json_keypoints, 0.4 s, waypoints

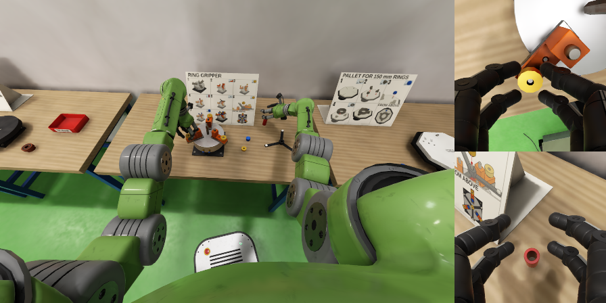R 754 -395 104, 71 34 -62, 42 -91 0, 40, tips 18 -28 147, 18 28 147, -18 28 146, -18 -28 147. L 635 76 140, 0 0 -100, -56 -83 0, 19, tips 18 17 146, 18 -18 147, -18 -18 147, -18 18 147. Base. Camera 104 -16 732, 55 -11 -83, -21 -98 0
{"right": {"points": [668.0, -435.1, 178.3, 740.8, -367.8, 104.4, 766.2, -422.1, 104.3], "thumb": [18.1, -28.0, 146.7], "index": [18.4, 28.0, 146.7], "middle": [-18.4, 28.0, 146.4], "ring": [-18.4, -27.6, 147.1]}, "left": {"points": [634.6, 76.3, 260.3, 623.7, 59.7, 140.3, 645.8, 92.3, 140.3], "thumb": [18.3, 17.4, 146.4], "index": [18.4, -18.0, 146.5], "middle": [-18.4, -17.6, 146.6], "ring": [-18.4, 17.7, 146.8]}, "base": [0.0, 0.0, 0.000]}

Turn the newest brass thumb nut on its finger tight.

{"right": {"points": [667.8, -435.2, 177.5, 740.8, -367.7, 103.8, 766.2, -422.1, 103.7], "thumb": [18.1, -28.1, 146.7], "index": [18.4, 28.1, 146.6], "ring": [-18.4, -27.7, 147.0]}, "left": {"points": [634.9, 75.7, 257.4, 637.7, 60.4, 137.4, 632.1, 90.9, 137.4], "thumb": [18.3, 12.4, 146.4], "index": [18.4, -12.9, 146.5], "middle": [-18.4, -12.6, 146.6], "ring": [-18.4, 12.7, 146.8]}, "base": [0.0, 0.1, 0.001]}
